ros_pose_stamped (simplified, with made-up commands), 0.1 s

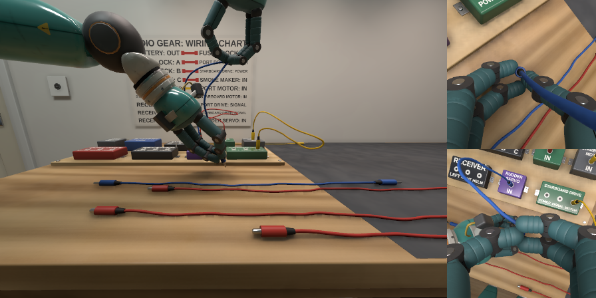R 528 -7 229, 35 22 -91, 34 -94 -9, 0, tips 0 -7 130, 12 3 131, -12 3 131. L 494 12 49, 26 -60 -75, -68 -67 30, 0, tips 0 8 145, 12 -12 147, -12 -3 144. Base. Head 0 13. Camera 191 0 126, 98 0 -22, 0 -100 0
right_pose: {position: {x: 0.5280, y: -0.0070, z: 0.2295}, orientation: {x: -0.964, y: -0.161, z: -0.195, w: 0.080}}
right_gripper: {position: 0.0000}
right_thumb: {thumb_x: 0.0000, thumb_y: -0.0066, thumb_z: 0.1297}
right_index: {index_x: 0.0115, index_y: 0.0031, index_z: 0.1307}
right_middle: {middle_x: -0.0115, middle_y: 0.0033, middle_z: 0.1309}
left_pose: {position: {x: 0.4938, y: 0.0122, z: 0.0485}, orientation: {x: 0.881, y: -0.316, z: 0.241, w: 0.257}}
left_gripper: {position: 0.0000}
left_thumb: {thumb_x: 0.0000, thumb_y: 0.0079, thumb_z: 0.1445}
left_index: {index_x: 0.0115, index_y: -0.0117, index_z: 0.1472}
left_middle: {middle_x: -0.0115, middle_y: -0.0025, middle_z: 0.1442}
base: {forward: 0.0000, left: 0.0000, turn_left: 0.000}
head: {pan: 0.000, tilt: 0.219}

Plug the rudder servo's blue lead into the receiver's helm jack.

right_pose: {position: {x: 0.5204, y: -0.0237, z: 0.2274}, orientation: {x: -0.964, y: -0.175, z: -0.186, w: 0.075}}
right_thumb: {thumb_x: 0.0000, thumb_y: -0.0017, thumb_z: 0.1266}
right_index: {index_x: 0.0115, index_y: -0.0007, index_z: 0.1285}
right_middle: {middle_x: -0.0115, middle_y: -0.0004, middle_z: 0.1289}
left_pose: {position: {x: 0.4929, y: 0.0399, z: 0.0690}, orientation: {x: 0.889, y: -0.310, z: 0.237, w: 0.241}}
left_thumb: {thumb_x: 0.0000, thumb_y: -0.0004, thumb_z: 0.1406}
left_index: {index_x: 0.0115, index_y: 0.0003, index_z: 0.1423}
left_middle: {middle_x: -0.0115, middle_y: -0.0011, middle_z: 0.1435}
